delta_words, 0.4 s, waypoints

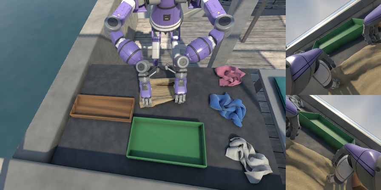R -44 822 466, 5 100 -9, -3 -8 -100, 40, tips 15 19 124, 21 74 125, 4 74 125, -13 74 122. L 123 816 473, -5 99 -9, -1 9 100, 39, tips 14 -20 124, 21 -74 126, 4 -74 125, -13 -74 122. Base. Camera 1647, -9 85 52, 99 11 0

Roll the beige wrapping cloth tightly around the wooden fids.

R down 6 tipaway 0 open 1t500500500i500499500m500500500r500499500 L down 6 tipaway 0t500499500i500501500m500500500r500501500
